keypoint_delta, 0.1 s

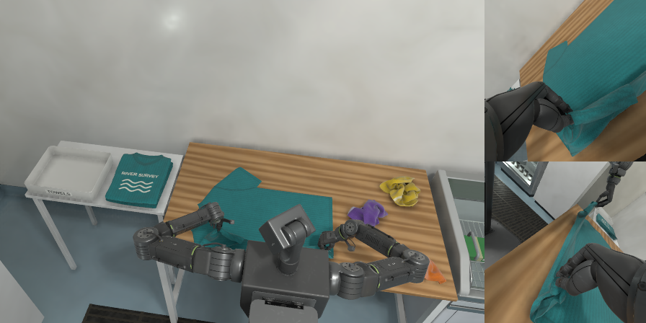R 421 1567 971, 0 100 0, -99 0 14, 0, tips 13 30 104, 19 41 105, 7 41 105, -11 38 102, -24 40 92. L -55 1505 1036, -3 98 -19, -12 -19 -97, 0, tips 13 -32 104, 18 -43 106, 3 -41 105, -10 -39 102, -24 -40 92. Base. Camera 1651, 2 72 69, 100 -3 0

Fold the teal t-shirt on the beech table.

R499499487499501500499501500t504531484i496482491m498491495r500500500l500500500 L498499487499500496500501504t504469483i498520490m501508495r500499500l500500500 B508500500
